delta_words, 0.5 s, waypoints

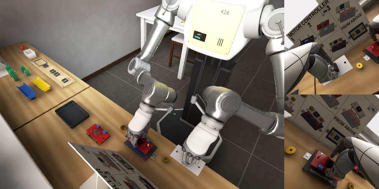R -10 641 403, 0 100 0, -66 0 -75, 25, tips 14 22 134, 16 79 136, 7 47 80, -11 43 71. L 159 561 287, 0 100 0, 65 0 76, 14, tips 15 -29 134, 16 -70 136, 7 -49 67, -11 -47 61. Base. Camera 690, 0 68 74, 100 0 0

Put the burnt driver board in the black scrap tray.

R right 0 tipaway 0 close 9t501507500i500492500m500500500r500500500 L left 1 tipaway 1 tipleft 1 close 14t501480494i503522493m500500501r500500500 B500500500
